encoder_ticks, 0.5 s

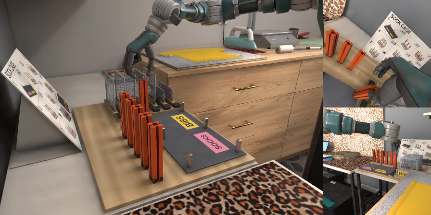R joints 70 56 -68 83 58 -62 35, 661 -325 199, -1 1 -100, 99 -12 -1, 39, tips 15 20 124, 24 74 126, 6 74 125, -10 42 58, -22 41 52. Torso joints 667. Base. Camera 1011 380 401, -48 -79 -39, -85 52 -1
2843,2687,1272,2989,2713,1341,2450,39,15,20,124,24,74,126,6,74,125,-10,42,58,-22,41,52,667,0,0,2048

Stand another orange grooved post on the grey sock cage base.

2909,2474,1237,2806,2664,1315,2475,54,15,13,124,23,81,126,6,81,125,-10,41,63,-21,39,59,667,0,0,2048
